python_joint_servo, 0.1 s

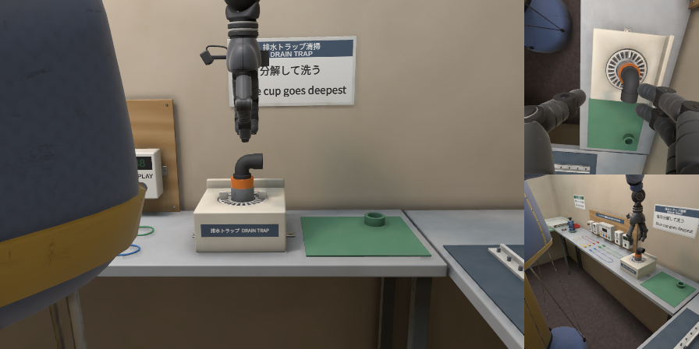R joints 106 -4 -108 91 -71 15 143, 677 252 251, 0 0 -100, 74 67 0, 70, tips 0 -47 177, 15 45 178, -15 45 178. Torso joints 842. Base. Camera 37 -368 373, 72 65 -24, 67 -75 -2
arm.servo_j([1.842, -0.077, -1.886, 1.586, -1.231, 0.259, 2.503])
arm.gripper.move(0.070)
arm.move_thumb(0.000, -0.047, 0.177)
arm.move_index(0.015, 0.045, 0.178)
arm.move_middle(-0.015, 0.045, 0.178)
torso.move(0.842)
base.move(0.000, 0.000, 0.000)

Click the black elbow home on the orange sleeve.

finish()
